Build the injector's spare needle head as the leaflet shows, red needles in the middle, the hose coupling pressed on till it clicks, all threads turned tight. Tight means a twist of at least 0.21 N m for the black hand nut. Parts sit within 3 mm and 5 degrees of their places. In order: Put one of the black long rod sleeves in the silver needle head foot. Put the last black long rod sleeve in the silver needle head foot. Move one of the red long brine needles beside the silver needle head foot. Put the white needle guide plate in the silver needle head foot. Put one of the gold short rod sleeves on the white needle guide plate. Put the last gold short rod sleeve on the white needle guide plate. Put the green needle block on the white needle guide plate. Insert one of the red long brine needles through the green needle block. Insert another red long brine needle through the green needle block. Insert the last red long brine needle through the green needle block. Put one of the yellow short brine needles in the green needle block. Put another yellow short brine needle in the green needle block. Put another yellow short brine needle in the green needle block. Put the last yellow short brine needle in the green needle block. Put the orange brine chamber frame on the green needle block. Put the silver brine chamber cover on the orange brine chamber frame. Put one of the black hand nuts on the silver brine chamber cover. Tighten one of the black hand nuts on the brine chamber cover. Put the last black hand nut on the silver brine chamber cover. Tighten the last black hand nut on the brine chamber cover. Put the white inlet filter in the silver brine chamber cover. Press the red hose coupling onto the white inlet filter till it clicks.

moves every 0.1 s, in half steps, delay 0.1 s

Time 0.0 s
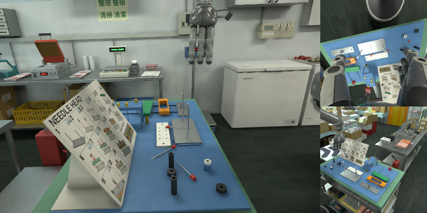C520 R541524457500600500476500403152t500408676i530590678m500590678r470590678e615417404

hold
B500500497
B500500489
B500500477
R501500502 B500500466
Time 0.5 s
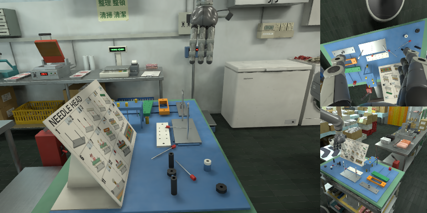C520 R542524459500600500474500404152t500408676i530590678m500590678r470590678e615417404

R502500503 B500500456
B500500447
B500500439
B500500432
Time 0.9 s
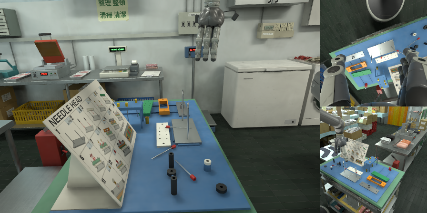C520 R554524475500600500460500408152t500408676i530590678m500590678r470590678e618417410

R501500502 B500500428
B500500424
B500500422
B500500423
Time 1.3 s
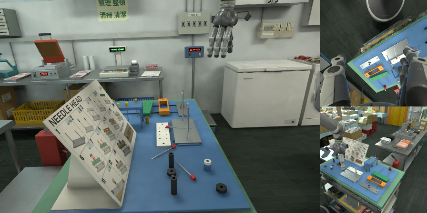C520 R576524496500600500441500420152t500408676i530590678m500590678r470590678e623417418

B500500425
B500500428
B500500433
B500500439
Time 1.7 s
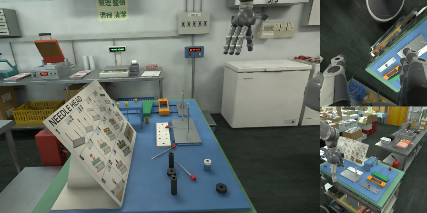C520 R602524512500600500424500435152t500408676i530590678m500590678r470590678e631417425

B500500447
B500500456
B500500467
R497500499 B500500478
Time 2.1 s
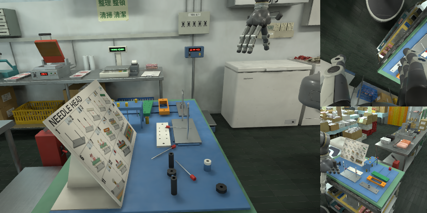C520 R622524519500600500415500447152t500408676i530590678m500590678r470590678e638417429

B500500488
R496500498 B502500493
B506500488
B511500476
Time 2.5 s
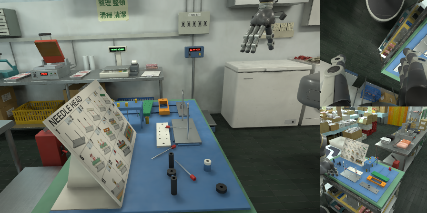C520 R626524521500600500413500451152t500408676i530590678m500590678r470590678e640417430

R502500503 B517499464
B522499453
R502500503 B526499444
B529498436
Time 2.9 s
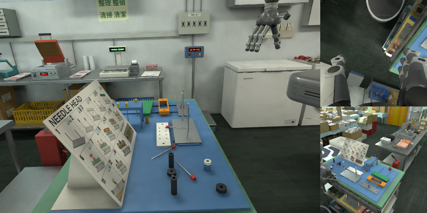C520 R639524531500600500408500462152t500408676i530590678m500590678r470590678e641417438

B532498429
B534498427
R503500501 B535498424
B535497424
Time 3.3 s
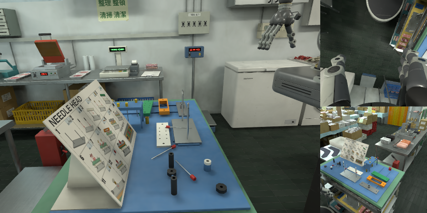C520 R665524545500600500402500482152t500408676i530590678m500590678r470590678e646417453

R502500499 B534498426
B532498433
B529498438
B525498446
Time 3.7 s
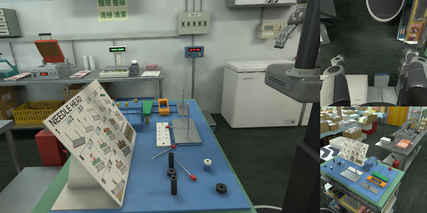C520 R694524553500600500400500505152t500408676i530590678m500590678r470590678e655417468

B520499457
R499500498 B515499468
B510499479
R497498499 B505500490
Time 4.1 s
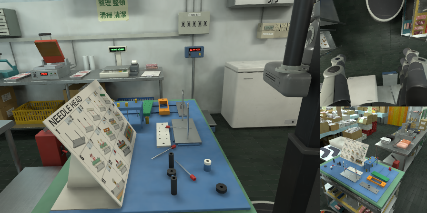C520 R710524554500600500401500517152t500408676i530590678m500590678r470590678e662417476

R496498501 B502500502
R497498499 B504500512
B507500523
R499502503 B511500532
